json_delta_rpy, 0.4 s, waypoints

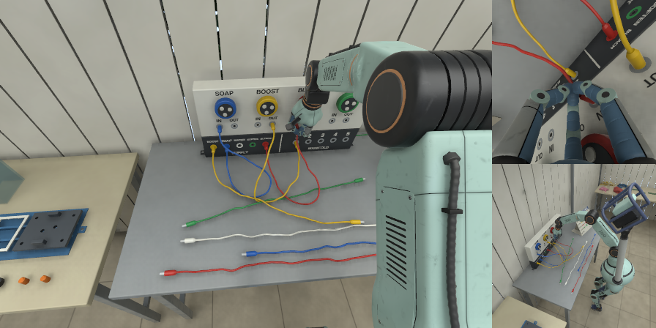R 635 -49 163, 29 -1 -96, 94 16 29, 0, tips 0 -8 148, 8 -1 146, -4 1 146. Base. Head -6 49. Camera 49 202 676, 66 -7 -75, -10 -99 0

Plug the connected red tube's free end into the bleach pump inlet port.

{"arm": {"position": {"x": 17.6, "y": -0.5, "z": 0.2}, "rotation": {"roll": 0.0, "pitch": -0.3, "yaw": 0.0}, "grip": 0.21, "thumb": {"thumb_x": 0.0, "thumb_y": 25.3, "thumb_z": -17.2}, "index": {"index_x": -29.1, "index_y": -11.7, "index_z": -23.4}, "middle": {"middle_x": 28.0, "middle_y": -14.4, "middle_z": -24.4}}, "base": {"forward": 0.4, "left": 0.0, "turn_left": 0.0}, "head": {"pan": -0.9, "tilt": -0.2}}
